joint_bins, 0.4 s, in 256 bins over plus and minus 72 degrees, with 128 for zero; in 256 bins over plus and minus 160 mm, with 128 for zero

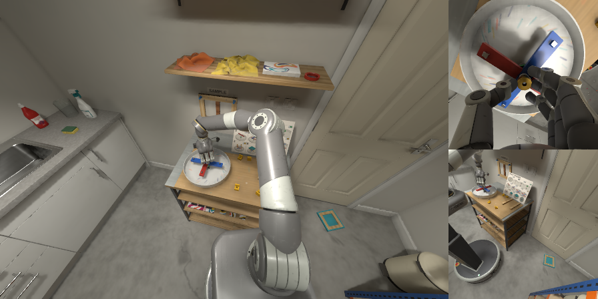R joints 11 65 51 80 -72 73 -165, 664 215 971, -3 0 -100, -97 -25 3, 26, tips 0 -23 175, 30 17 176, 0 26 178, -30 16 176. Torso joints 892. Base. Camera 19 150 1760, 67 -6 -74, -9 -100 0

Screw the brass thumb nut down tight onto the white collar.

122 121 115 129 146 118 171 18 128 128 128 128 128 128 128 128 128 128 128 128 128 128 128 128
